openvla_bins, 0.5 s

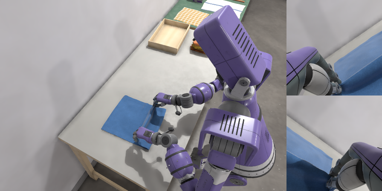R 79 60 1278, -39 41 82, -81 -58 -9, 0, tips 18 40 125, 22 54 127, 3 48 126, -13 47 121. L -27 233 1141, -38 42 82, 81 58 8, 0, tips 16 -39 125, 21 -52 126, 3 -51 127, -13 -47 121. Base. Camera 1091, 0 -63 -78

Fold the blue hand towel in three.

112 131 145 146 98 152 0 128 128 128 128 128 128 128 128 128 128 128 128 112 132 145 147 97 152 0 128 128 128 128 128 128 128 128 128 128 128 128 128 128 128
